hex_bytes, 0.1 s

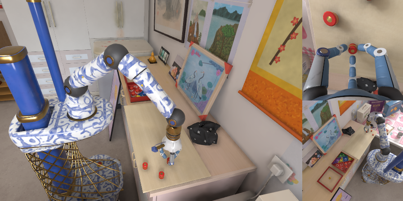R 114 681 517, 1 100 0, 0 0 100, 31, tips 0 -24 147, 21 12 147, -20 12 147. Base. Camera 723, 2 56 83, 100 -4 0

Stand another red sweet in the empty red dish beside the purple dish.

7FE7F981A800800800C87800800800800800800800800800800800800
